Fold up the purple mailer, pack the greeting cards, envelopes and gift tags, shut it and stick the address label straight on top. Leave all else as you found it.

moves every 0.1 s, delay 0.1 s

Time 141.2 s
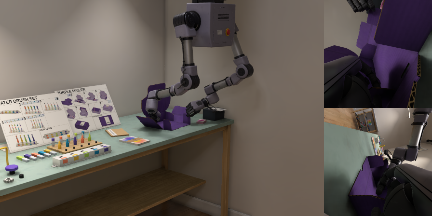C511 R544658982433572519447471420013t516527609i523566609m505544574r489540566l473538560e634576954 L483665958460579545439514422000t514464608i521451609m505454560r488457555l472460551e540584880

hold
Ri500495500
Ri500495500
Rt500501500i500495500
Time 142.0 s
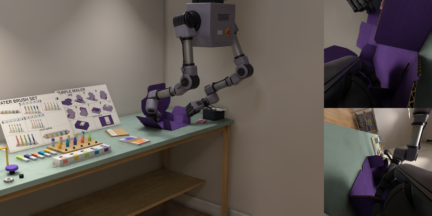C511 R544658982433572519447471420000t516535609i521554610m505544574r489540566l473538560e634576954 L483665958460579545439514422000t514464608i521451609m505454560r488457555l472460551e540584880

Rt500500499i500499500
Rt501509494i499491493m500500499r500500499l500500499
Rt503519488i499483486m500500497r500500497l500500497
Rt504526483i498478480
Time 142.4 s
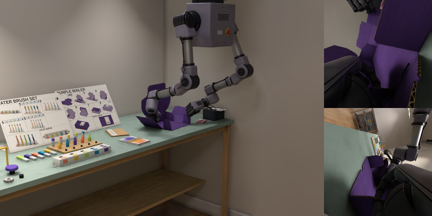C511 R544658982433572519447471420000t516537608i521551609m505544574r489540566l473538559e634576954 L483665958460579545439514422000t514464608i521451609m505454560r488457555l472460551e540584880

Rm500500497r500500497l500500497
Rt505525483i498477480m500500497r500500497l500500498
Rm500500497l500500498
Rm500500497r500500497l500500498
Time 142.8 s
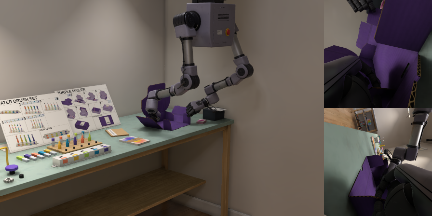C511 R544658982433572519447471420000t515539608i521551609m505544569r489540561l473538555e634576954 L483665958460579545439514422000t514464608i521451609m505454560r488457555l472460551e540584880

hold
R500498502498499497500m500500497r500501497l500501498
R496496505493499490500
R492494507490499486500m500500497r500501498l500501498
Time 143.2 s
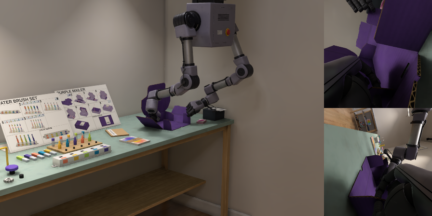C511 R544658982435575517446471421000t515539608i521551609m505544566r488541558l473538553e634576954 L483665958460579545439514422000t514464608i521451609m505454560r488457555l472460551e540584880

R491493508489499485500
R491494508489499484500
R490495508488499484500m500501499r500501499l500501499
R489496508488499484500
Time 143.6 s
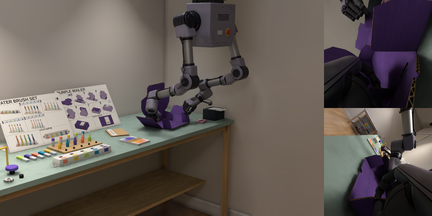C511 R541656985454589503439471426000t515539608i521551610m505544564r488541557l473539551e626579954 L483665958460579545439514422000t514464608i521451609m505454560r488457555l472460551e540584880

R488497508488499484500
R487499507488500485500
R487500507488500485500
R487501507488500484500
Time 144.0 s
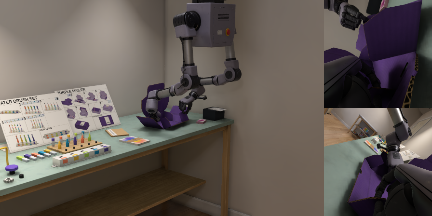C511 R537656987476596486433473431000t514539607i521551610m505545563r488542556l472540551e615582960 L483665959460579545440514422000t514465608i521451609m505454560r488457555l472460551e540584881

R488503507488500485500
R488505507489500486500
R488507507490500487500t506523485i498476478r500501500l500501500
R491507504493500492500
